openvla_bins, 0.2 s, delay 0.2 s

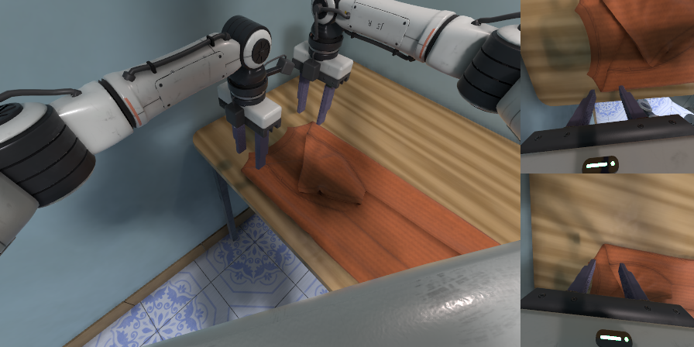R 137 -162 660, 1 59 81, 70 57 -43, 56. L -23 -44 578, -1 59 81, 70 58 -42, 56. Base. Head -14 54. Camera 1317, 0 -58 -81

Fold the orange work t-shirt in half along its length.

133 129 133 126 129 129 111 130 130 132 126 131 128 111 128 128 128 128 128
